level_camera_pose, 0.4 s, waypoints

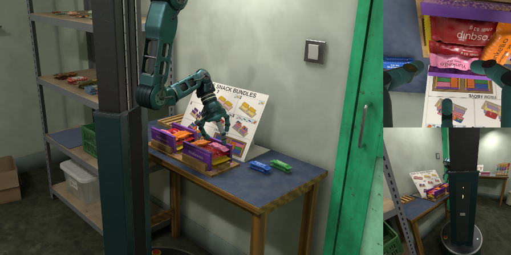R 116 598 1545, 25 94 22, -31 -14 94, 78, tips 0 -47 153, 41 24 152, -41 24 153. Base. Camera 730, 0 34 94, 100 -1 0
R529649636525594522469486594078t500500500i500500500m500500500 B500500500

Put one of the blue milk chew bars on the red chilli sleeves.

R550654630509599509429500571078i501500500
